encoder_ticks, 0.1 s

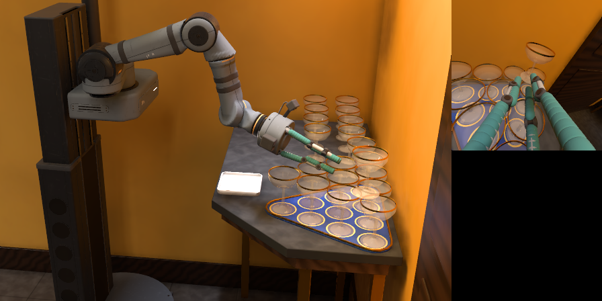R joints 79 -83 63 102 45 -71 134, 720 -226 172, 91 -31 -28, 6 -55 83, 25. Torso joints 817. Base. Camera 672 -1604 801, -15 90 -40, 99 17 1
2951,1108,2770,3213,2556,1236,3570,25,817,0,0,2048

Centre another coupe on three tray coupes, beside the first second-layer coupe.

2953,1031,2725,3308,2626,1173,3604,25,814,0,0,2048
